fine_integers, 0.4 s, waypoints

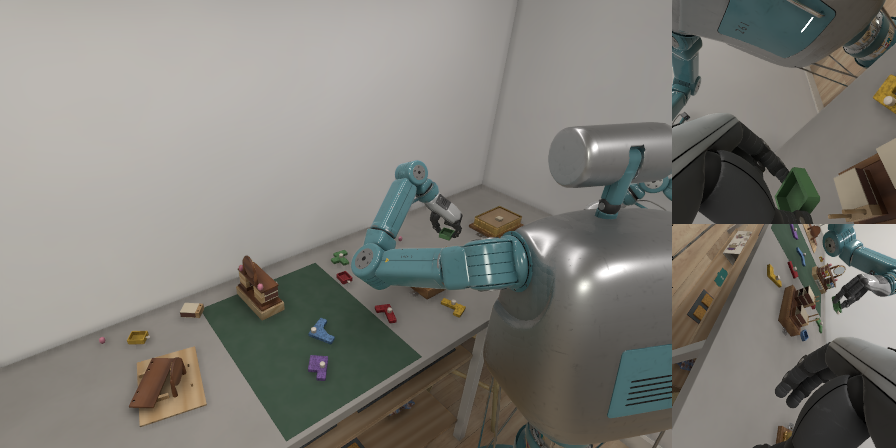R 428 -275 157, 42 1 -91, -2 100 0, 49, tips 15 15 124, 21 79 125, 4 79 125. L 458 150 170, 29 -26 -92, 65 76 0, 17, tips 14 -24 124, 16 -68 125, 6 -44 64. Base. Camera -548 667 844, 84 -16 -51, -18 -98 1
42760,-27550,15731,-264,27115,92,4915,1511,1479,12412,2084,7896,12549,404,7892,12533,45846,14962,17042,9633,25866,-1963,1742,1403,-2404,12421,1553,-6847,12526,638,-4446,6413,0,0,0

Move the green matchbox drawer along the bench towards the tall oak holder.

42763,-27548,15738,-266,27112,111,4947,1523,1411,12412,2079,7957,12547,409,7838,12523,45277,6238,16725,13627,24230,-2846,220,1399,-3145,12246,1621,-6126,12346,639,-4448,6404,-2,24,1
